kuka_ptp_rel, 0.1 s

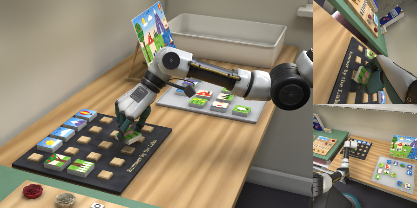R joints 32 7 74 27 -72 -59, 611 -240 64, 21 -18 -96, 63 78 0, 30, tips 15 16 124, 15 77 125, 6 45 63, -10 43 56, -22 42 51. Torso joints 399. Base. Camera 534 912 686, 0 -91 -42, -100 -2 3

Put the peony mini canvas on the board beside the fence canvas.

PTP_REL {A1 2.82, A2 -2.40, A3 -4.58, A4 -0.41, A5 0.52, A6 -3.38}
GRIP(14.6)
